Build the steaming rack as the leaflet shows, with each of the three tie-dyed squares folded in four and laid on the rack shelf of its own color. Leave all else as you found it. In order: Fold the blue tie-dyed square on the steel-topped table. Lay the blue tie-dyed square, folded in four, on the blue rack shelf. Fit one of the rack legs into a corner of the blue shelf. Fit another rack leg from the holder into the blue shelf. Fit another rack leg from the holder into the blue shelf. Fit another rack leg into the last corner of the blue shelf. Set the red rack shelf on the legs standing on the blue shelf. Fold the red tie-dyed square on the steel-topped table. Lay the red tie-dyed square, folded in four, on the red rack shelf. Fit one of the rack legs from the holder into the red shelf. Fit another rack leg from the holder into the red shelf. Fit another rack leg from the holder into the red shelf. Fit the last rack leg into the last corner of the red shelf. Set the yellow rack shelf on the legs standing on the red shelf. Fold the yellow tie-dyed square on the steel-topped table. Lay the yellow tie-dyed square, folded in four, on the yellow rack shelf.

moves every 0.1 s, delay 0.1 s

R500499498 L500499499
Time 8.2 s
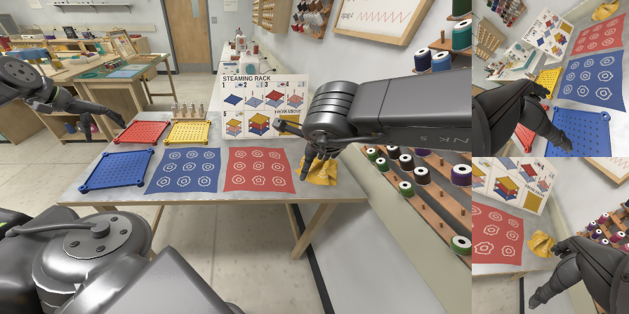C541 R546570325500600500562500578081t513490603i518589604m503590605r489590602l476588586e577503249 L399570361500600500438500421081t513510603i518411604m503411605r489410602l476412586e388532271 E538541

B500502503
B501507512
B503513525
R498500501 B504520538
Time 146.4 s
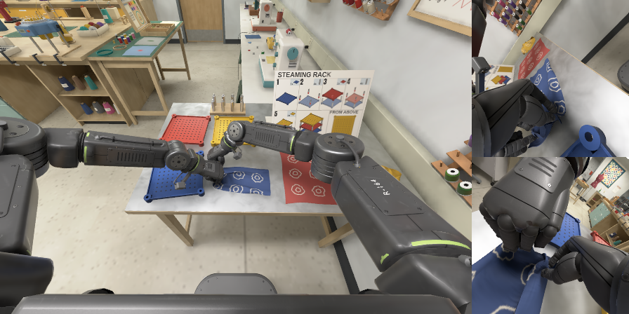C550 R481636350504599488400504506000t513532605i514543605m505538553r492536547l482535542e556571309 L482633332500599514400500495000t505465604i515458605m505462553r492464547l482465543e402552297 E500550

R503487498 L502490499
R503487498500500501500e502497502 L503490499e502494501
R502488499e503495501 L502491500e502493501
R503488499 L502491500
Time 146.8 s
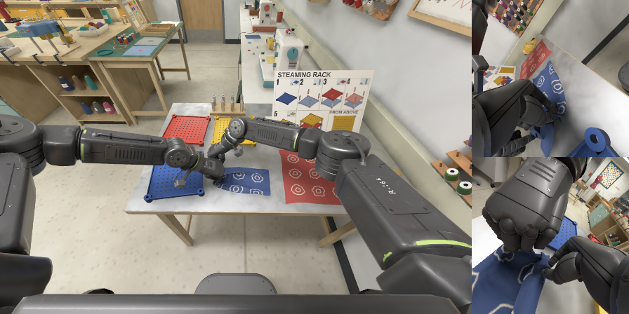C550 R482632350503599488400503506000t513532605i514543605m505538553r492536547l482535542e559569310 L482630332500599514400500495000t505465604i515458605m505462553r492464547l482465543e402549297 E500550

R503488499500500501500 L502491500
R503487499 L503491499
R502489498 L503492499
R502490498500499501500 L502492499
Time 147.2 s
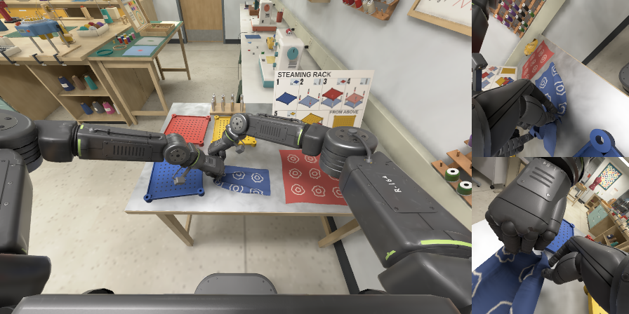C550 R483628350502599488400503506000t513532605i514543605m505538553r492536547l482535542e560567310 L483627332500599514400500495000t505465604i515458605m505462553r492464547l482465543e402548297 E500550

R502492499 L502493499
R502494499 L501495499
hold
R501498499
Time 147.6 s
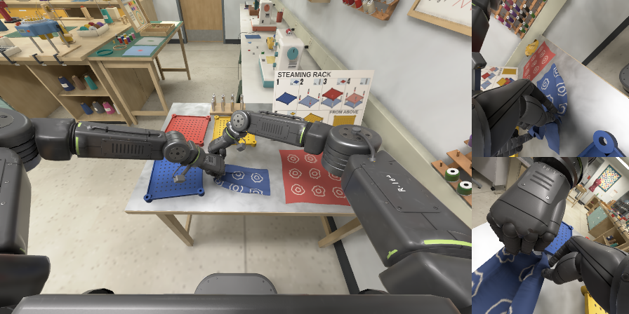C550 R483626350501599488400502505000t513532605i514543605m505538553r492536547l482535542e561566310 L483625332500599514400500495000t505465604i515458605m505462553r492464547l482465543e401547297 E500550

L501499499
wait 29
R500500499 L500501499
R499502499 L500502498
R498504499 L499505498
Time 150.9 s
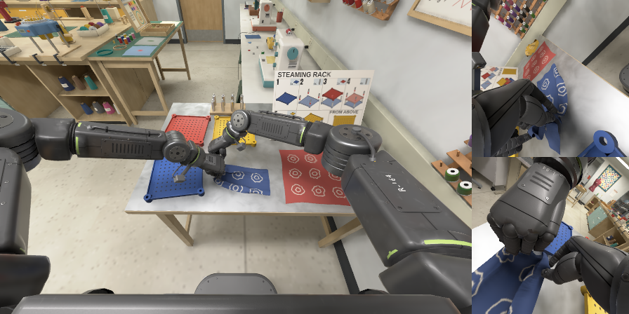C550 R483626350501599488400502505000t513532605i514543605m505538553r492536547l482535542e561566310 L483625332500599514400500495000t505465604i515458605m505462553r492464547l482465543e401547297 E500550

R497506499 L498507498
R497508499 L497509498
R496509499 L496510498
R496510500500501500500 L496511498
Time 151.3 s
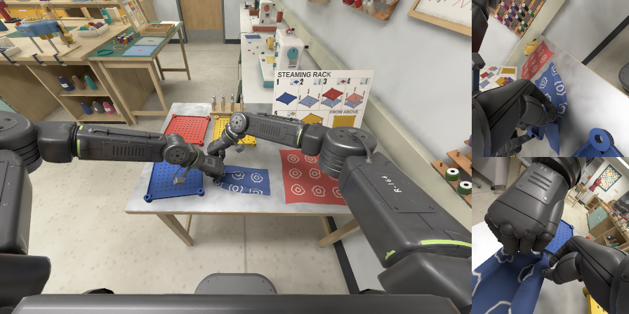C550 R482628350501599487400502505000t513532605i514543605m505538553r492536547l482535542e560567310 L482628332500599514400500495000t505465604i515458605m505462553r492464547l482465543e401548297 E500550

R496510500 L496511498
R496510500 L496510498
R496509500 L496510498
R496509499 L497510498
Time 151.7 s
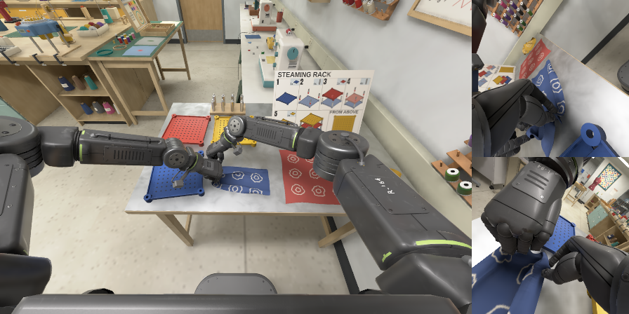C550 R480632351501599487400502506000t513532605i514543605m505538553r492536547l482535542e557570310 L480631332500599514400500495000t505465604i515458605m505462553r492464547l482465543e401550297 E500550

R496508499 L497509498
R497506499 L498507498
R498503499 L499505498500499501500
hold
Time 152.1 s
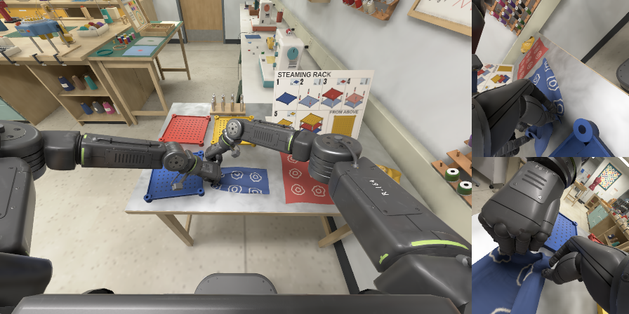C550 R479635351501599487400502506000t513532605i514543605m505538553r492536547l482535542e555572309 L479635332500599514400500495000t505465604i515458605m505462553r492464547l482465543e400552296 E500550

R500500499
R501500499
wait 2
Rt501512496
Rt501506498i501495498m500500502r500499501l500500501 Lt508495499i501505498m500500502r500500501l500500501
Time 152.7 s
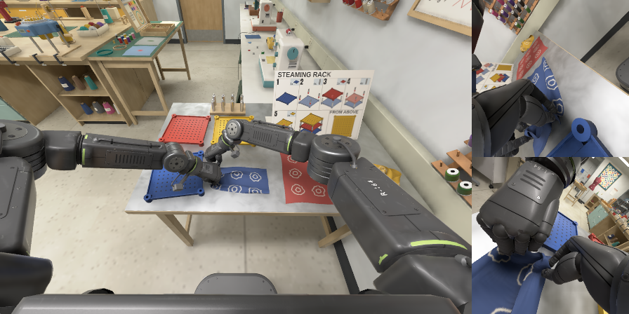C550 R479635351501599487400502506000t513532605i514543605m505538553r492536547l482535542e554572309 L479635332499599514400500494000t505465604i515458605m505462553r492464547l482465543e401552297 E500550

Rt500496499i499507500m500500505r500499505l501499503 Lt508507500i499492500m500501506r500501503l500501502
Rt500488500i499516500m500498507r500497506l501498506 Lt507515501i498483500r500503506l501502506
Rt500486500i499517500m500499507r500499507l500498504 Lt507515501i498482500m500500505r500502507l500502504
Rt500490500i499512500 Lt502511500i498486500m500500502
Rt500496500l500500501 Li499495500m500500502l500500501
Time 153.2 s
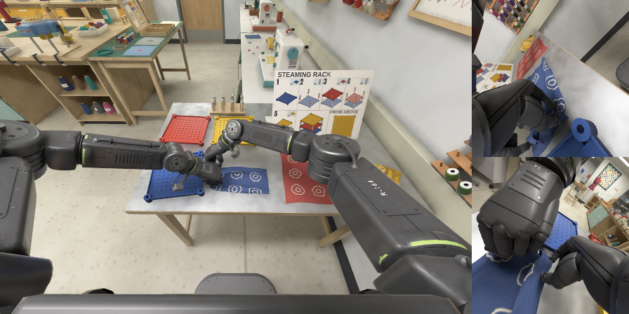C550 R479635351501599487400502506010t513523605i513555605m505536560r492533553l482533547e554572309 L479635332499599514400500494010t512477605i513445605m505463559r492466553l482467547e401552297 E500550

Rm500500501 Lt500501500m500500502r500500501l501500501
Rm500500501l501500501 Li500501500
Rl500500501 Lm500500502l500500501
Rl500500501 Ll500500501
Rl500500501 Ll500500501
hold
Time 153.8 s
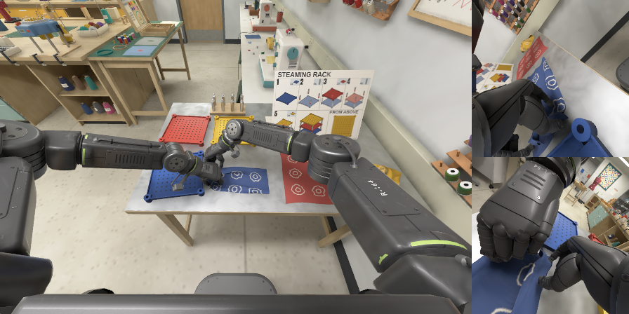C550 R479635351501599487400502506017t513519605i513560605m505536562r492534555l482533549e554572309 L479635332499599514400500494017t513481605i512440605m505464562r492466555l482467550e401552297 E500550

Rl500500501
R501498499
R501495499 L501496499501501500500
R501491499501500500500 L501491499
R502483498e506489502 L502483498e498490498
R504477498e508485503 L503477497e498487498
